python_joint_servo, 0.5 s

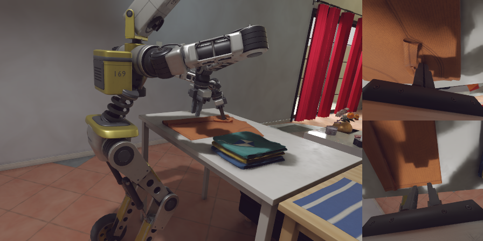R joints 118 51 -124 142 -87 59 -93, 274 -138 877, 0 18 -98, -4 -98 -18, 24. L joints 80 8 -98 60 -102 56 -163, 592 -16 789, 32 -22 -92, 64 77 4, 2. Torso joints 345. Base. Camera -388 -944 1130, 56 78 -28, 82 -57 6
right.servo_j([2.066, 0.886, -2.168, 2.479, -1.523, 1.032, -1.615])
right.gripper.move(0.024)
left.servo_j([1.403, 0.139, -1.711, 1.052, -1.785, 0.973, -2.851])
left.gripper.move(0.002)
torso.move(0.345)
base.move(0.000, 0.000, 0.000)

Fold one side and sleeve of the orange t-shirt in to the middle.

left.servo_j([1.450, 0.083, -1.732, 1.040, -1.817, 1.035, -2.781])
left.gripper.move(0.000)
